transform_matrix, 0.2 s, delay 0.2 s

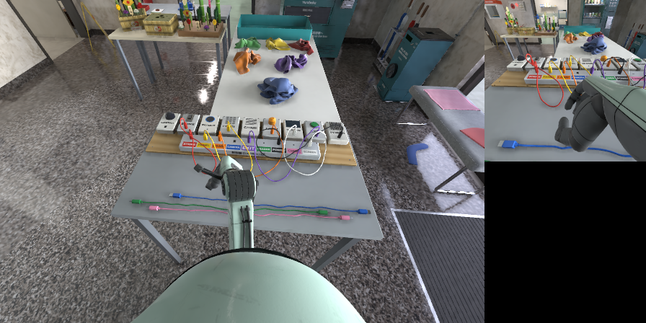R 507 158 74, 7 55 -83, 97 -24 -8, 10, tips 23 36 129, 24 77 131, 8 53 89, -13 48 80. Base. Camera 106 8 678, 63 7 -77, 11 -99 0
matrix: 0.239 0.969 0.066 0.507 0.802 -0.235 0.549 0.158 0.547 -0.078 -0.833 0.074; gripper: 0.010; thumb: 0.023 0.036 0.129; index: 0.024 0.077 0.131; middle: 0.008 0.053 0.089; ring: -0.013 0.048 0.080
base: 0.000 0.000 0.000

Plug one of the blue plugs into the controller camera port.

matrix: 0.214 0.977 0.021 0.469 0.821 -0.192 0.538 0.238 0.530 -0.098 -0.842 0.050; thumb: 0.023 0.035 0.128; ring: -0.013 0.049 0.080
